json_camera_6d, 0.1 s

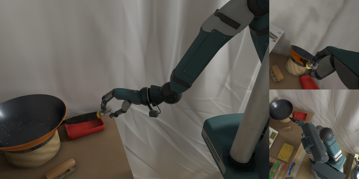R -95 82 747, -63 68 38, -75 -66 -6, 19, tips 15 30 124, 24 64 125, 7 64 125. Base. Camera 1468, 1 -85 -52
{"arm": {"position": [-0.095, 0.082, 0.747], "rotation": [-0.210, 0.326, -0.922, -0.750, -0.659, -0.063], "gripper": 0.019, "thumb": [0.015, 0.030, 0.124], "index": [0.024, 0.064, 0.125], "middle": [0.007, 0.064, 0.125]}, "base": [0.000, 0.000, 0.000]}

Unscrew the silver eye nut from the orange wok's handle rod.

{"arm": {"position": [-0.095, 0.083, 0.746], "rotation": [-0.154, 0.500, -0.852, -0.779, -0.593, -0.207], "gripper": 0.014, "thumb": [0.015, 0.032, 0.124], "index": [0.024, 0.060, 0.125], "middle": [0.007, 0.061, 0.125]}, "base": [0.000, 0.000, 0.000]}
